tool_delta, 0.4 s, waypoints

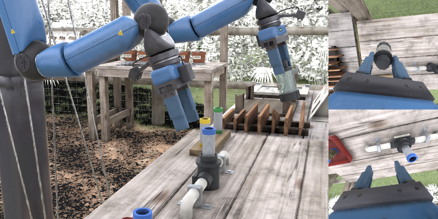R 45 215 871, 32 94 -12, 36 -1 93, 62. L 342 147 1208, 29 95 -11, -58 9 -81, 51. Base. Camera 402, 0 21 98, 100 1 0

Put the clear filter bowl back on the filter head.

R503388498510500525500 L520613498493498523486 B500499500
